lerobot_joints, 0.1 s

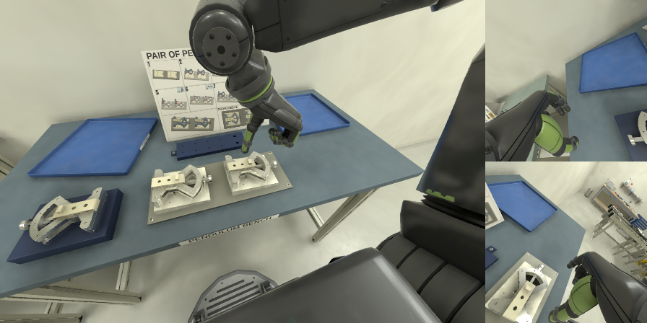R joints 150 25 -121 117 128 -102 161, 332 -168 168, 2 8 -100, -4 -100 -8, 61, tips 15 -5 124, 15 99 125, 6 43 74, -10 40 66, -21 39 60. L joints 121 86 -88 104 80 -90 30, 420 479 180, 1 0 -100, -96 -26 -1, 49, tips 15 -14 124, 24 -79 126, 6 -79 125, -10 -40 66, -22 -39 59. Torso joints 289. Base. Camera 95 -25 407, 64 -22 -73, -33 -94 0
{"right_j1.pos": 149.5, "right_j2.pos": 25.1, "right_j3.pos": -121.2, "right_j4.pos": 116.5, "right_j5.pos": 127.6, "right_j6.pos": -102.4, "right_j7.pos": 161.3, "right_grip.pos": 64, "right_thumb_x.pos": 14.7, "right_thumb_y.pos": -5.3, "right_thumb_z.pos": 124.5, "right_index_x.pos": 15.1, "right_index_y.pos": 98.8, "right_index_z.pos": 125.5, "right_middle_x.pos": 5.7, "right_middle_y.pos": 43.1, "right_middle_z.pos": 74.4, "right_ring_x.pos": -9.9, "right_ring_y.pos": 40.2, "right_ring_z.pos": 66.3, "right_little_x.pos": -21.5, "right_little_y.pos": 39.2, "right_little_z.pos": 59.6, "left_j1.pos": 121.2, "left_j2.pos": 86.1, "left_j3.pos": -88.1, "left_j4.pos": 103.7, "left_j5.pos": 80.2, "left_j6.pos": -89.7, "left_j7.pos": 30.1, "left_grip.pos": 51, "left_thumb_x.pos": 14.8, "left_thumb_y.pos": -14.3, "left_thumb_z.pos": 124.5, "left_index_x.pos": 24.0, "left_index_y.pos": -78.6, "left_index_z.pos": 125.7, "left_middle_x.pos": 6.2, "left_middle_y.pos": -78.8, "left_middle_z.pos": 125.1, "left_ring_x.pos": -10.2, "left_ring_y.pos": -39.8, "left_ring_z.pos": 66.1, "left_little_x.pos": -21.6, "left_little_y.pos": -39.1, "left_little_z.pos": 59.2, "t1.pos": 289.3, "forward.pos": 0.0, "left.pos": 0.0, "turn_left.pos": 0.0}

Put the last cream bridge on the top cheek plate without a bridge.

{"right_j1.pos": 150.6, "right_j2.pos": 26.1, "right_j3.pos": -120.9, "right_j4.pos": 117.1, "right_j5.pos": 128.4, "right_j6.pos": -103.6, "right_j7.pos": 161.0, "right_grip.pos": 64, "right_thumb_x.pos": 14.7, "right_thumb_y.pos": -5.2, "right_thumb_z.pos": 124.5, "right_index_x.pos": 15.1, "right_index_y.pos": 98.8, "right_index_z.pos": 125.5, "right_middle_x.pos": 5.7, "right_middle_y.pos": 43.1, "right_middle_z.pos": 73.6, "right_ring_x.pos": -10.0, "right_ring_y.pos": 39.9, "right_ring_z.pos": 66.0, "right_little_x.pos": -20.8, "right_little_y.pos": 39.0, "right_little_z.pos": 59.1, "left_j1.pos": 121.2, "left_j2.pos": 86.1, "left_j3.pos": -88.1, "left_j4.pos": 103.6, "left_j5.pos": 80.2, "left_j6.pos": -89.7, "left_j7.pos": 30.0, "left_grip.pos": 51, "left_thumb_x.pos": 14.8, "left_thumb_y.pos": -14.4, "left_thumb_z.pos": 124.5, "left_index_x.pos": 24.0, "left_index_y.pos": -78.5, "left_index_z.pos": 125.7, "left_middle_x.pos": 6.2, "left_middle_y.pos": -78.7, "left_middle_z.pos": 125.0, "left_ring_x.pos": -10.2, "left_ring_y.pos": -39.9, "left_ring_z.pos": 66.3, "left_little_x.pos": -21.5, "left_little_y.pos": -39.0, "left_little_z.pos": 59.2, "t1.pos": 289.3, "forward.pos": 0.0, "left.pos": 0.0, "turn_left.pos": 0.0}
